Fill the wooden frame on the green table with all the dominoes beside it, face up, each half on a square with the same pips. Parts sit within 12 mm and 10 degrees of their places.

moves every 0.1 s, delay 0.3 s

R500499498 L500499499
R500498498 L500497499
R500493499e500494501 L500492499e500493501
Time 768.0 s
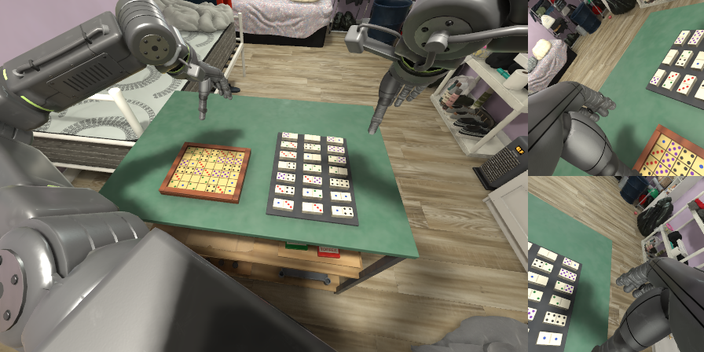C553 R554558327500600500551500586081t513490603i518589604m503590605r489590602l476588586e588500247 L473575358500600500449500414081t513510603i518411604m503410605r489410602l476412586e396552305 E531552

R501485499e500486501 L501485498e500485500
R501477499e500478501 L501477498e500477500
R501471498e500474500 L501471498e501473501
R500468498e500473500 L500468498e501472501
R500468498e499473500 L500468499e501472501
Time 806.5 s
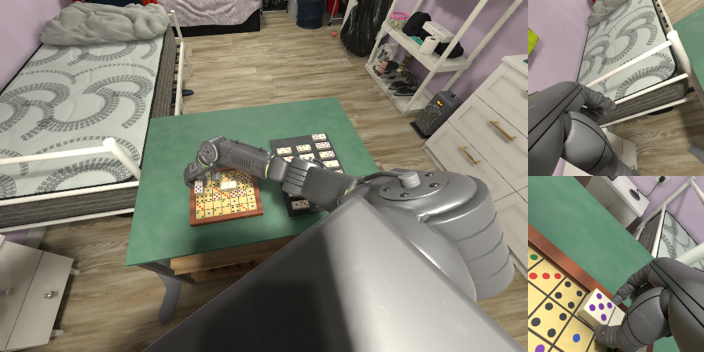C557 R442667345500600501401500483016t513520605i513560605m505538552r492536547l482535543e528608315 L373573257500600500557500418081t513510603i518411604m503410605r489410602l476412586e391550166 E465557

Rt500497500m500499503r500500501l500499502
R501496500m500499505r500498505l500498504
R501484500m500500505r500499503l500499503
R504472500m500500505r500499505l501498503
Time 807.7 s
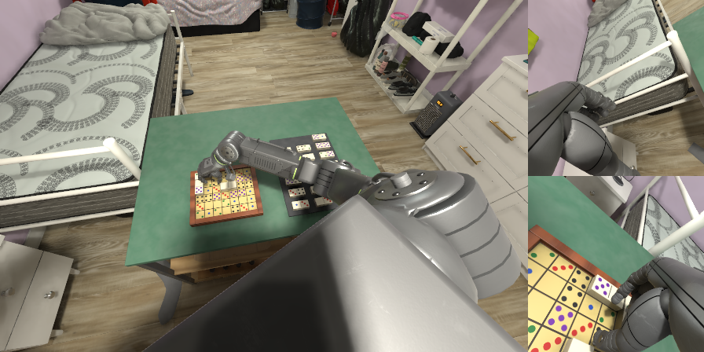C557 R466657343501600504400500510022t513516605i513563605m505536562r492534555l482533550e554611313 L373573257500600500557500418081t513510603i518411604m503410605r489410602l476412586e390550166 E465557

R581502494503526499500
R581503494502526499500
R582503494502526498500
R582504494502526497500e552474459
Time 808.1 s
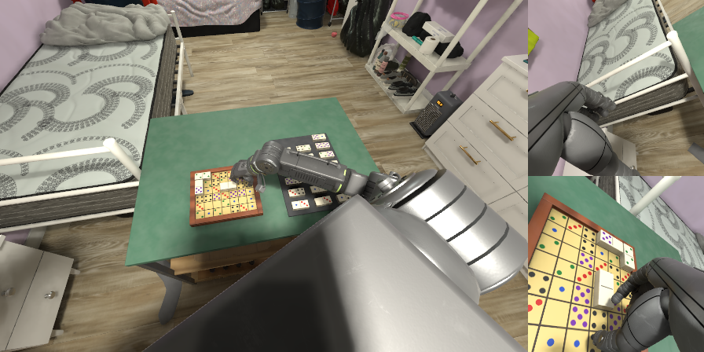C557 R490657342502600507407500536022t513516605i513563605m505536562r492534555l482533550e580608303 L373573257500600500557500418081t513510603i518411604m503410605r489410602l476412586e390551166 E465557

R581504494503526497500e545475454
R581505494503526497500e538477450
R581506495503526497500e531479446
R582507495502526496500e523482444
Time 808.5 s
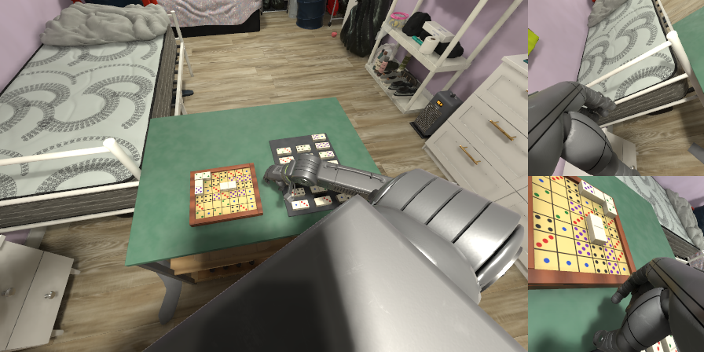C557 R518658340506599508422500563022t512516605i513563605m505536562r492534555l482533550e599599289 L373573258500600500557500418081t513510603i518411604m503410605r489410602l476412586e390550166 E465557

R583505495502526496500
R583504494502526496500
R579508494502525496500
R573513495501524496500
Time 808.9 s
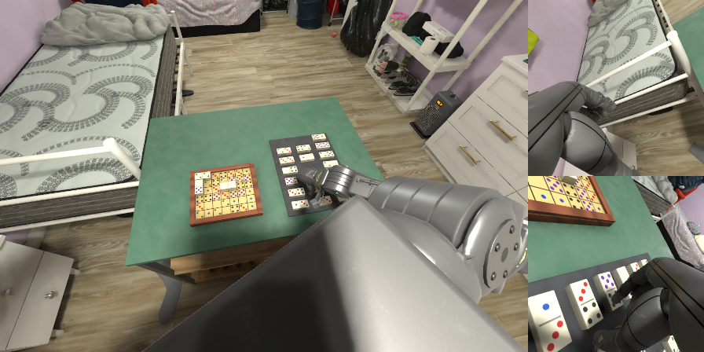C557 R545660338511599508444500583022t512516605i513563605m505536562r492534555l482533550e608592271 L373573258500600500557500418081t513510603i518411604m503410605r489410602l476412586e390550166 E465557

R561515496501520496500
R547514496500515497500
R529510497500509498500
hold
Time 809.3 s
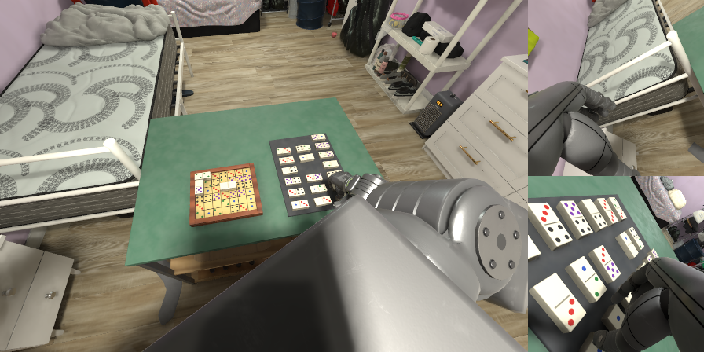C557 R570663337516599505469500595022t512516605i513563605m505536562r492534555l482533550e609590256 L373573258500600500557500418081t513510603i518411604m503410605r489410602l476412586e390550166 E465557

hold
hold
R501500500500500499500
hold
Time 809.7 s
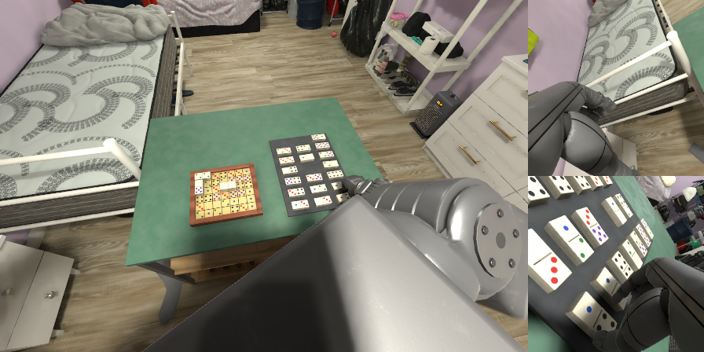C557 R577666336518598504477500597022t512516605i513563605m505536562r492534555l482533550e609590253 L373573258500600500557500418081t513510603i518411604m503410605r489410602l476412586e390550166 E465557

hold
R500500499
hold
R499502499
R498505499
R497508499
R498510499501501500500
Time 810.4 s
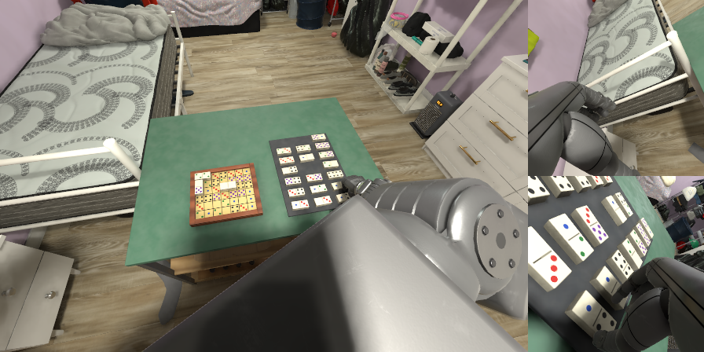C557 R577666336519598504477500597022t512516605i513563605m505536562r492534555l482533550e608590253 L373573258500600500557500418081t513510603i518411604m503410605r489410602l476412586e390550166 E465557

R499510500t500506500i499496500
R500508499
R500505499t500506500i500496500
R501503500t500504500i500495500
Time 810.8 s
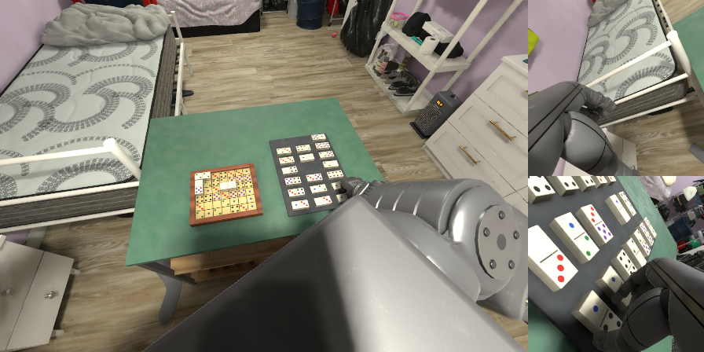C557 R576669336519598505477500597020t512517605i513562605m505536562r492534555l482533550e606593252 L373573258500600500557500418081t513510603i518411604m503410605r489410602l476412586e390550166 E465557

R501501500t500503499i500497499
Rt501507498i501493498m500500499r500500499l500500499
Rt501512497i502489497m500500497r500500497l500500498
Rl501500498
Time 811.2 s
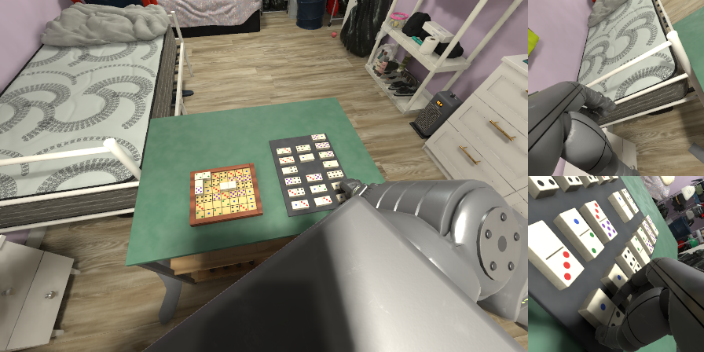C557 R576670336519598505478500597015t512521605i512560605m505536562r492534555l482533550e606594252 L373573258500600500557500418081t513510603i518411604m503410605r489410602l476412586e390550166 E465557

Ri501489498m500500497l501500498
R500500500m500500497r500500498l501500498
Rr500500498l500500498
Rm500500497r500500498l500500498
R500501500
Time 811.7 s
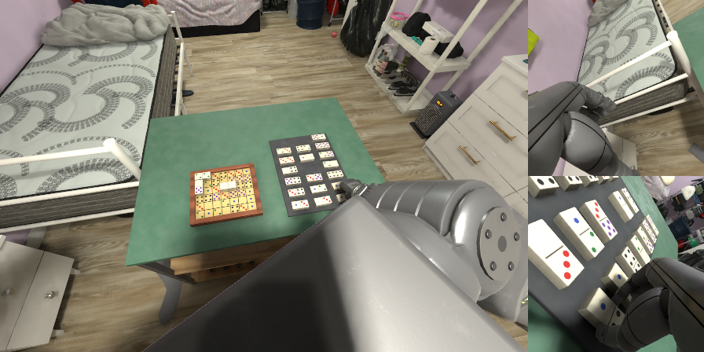C557 R576670336519598505478500597013t513522604i513559605m505536558r492534552l483533548e606594252 L373573258500600500557500418081t513510603i518411604m503410605r489410602l476412586e390550166 E465557

Rm500500498r500500498l500500498
hold
R500500500m500501498r500501498l500501498
R500497500
R500483500
R498469500500499500500
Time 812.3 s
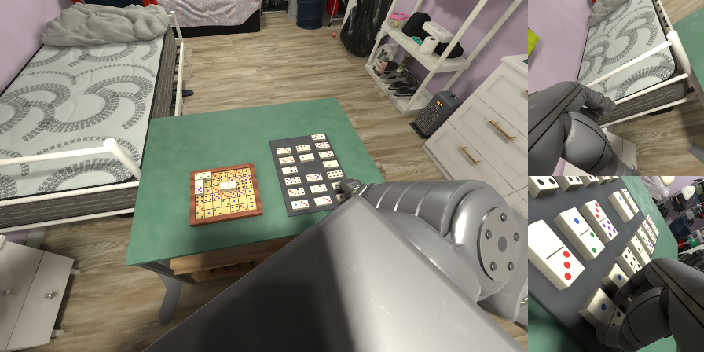C557 R576670336519598505478500597013t512522604i512559605m505537554r492534549l482533544e606594252 L373573258500600500557500418081t513510603i518411604m503410605r489410602l476412586e390550166 E465557

R488466501500493500500r499501499l500501500e510485502
R474474502500486500500e509489510
R454483505500477501500
R438488507500470501500
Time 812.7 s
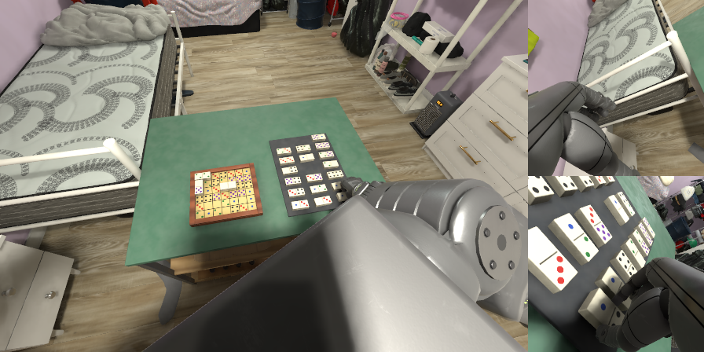C557 R575664336519598505477500597014t512522604i512559605m505537553r492535548l482534543e608590252 L373573258500600500557500418081t513510603i518411604m503410605r489410602l476412586e390550166 E465557

R429492508500465501500
R426494507500462500500
R425497507500462501500
R425499507499462501500
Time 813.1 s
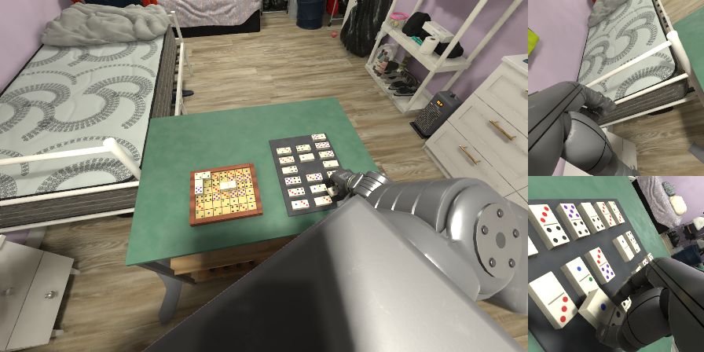C557 R559657338517598510451500587014t512522604i512559605m505537553r491535547l482535543e611588264 L373573258500600500557500418081t513510603i518411604m503410605r489410602l476412586e390550166 E465557

R426501507499462501500
R427502507500462501500
R428504508500462501500e461514557
R429505508500463501500
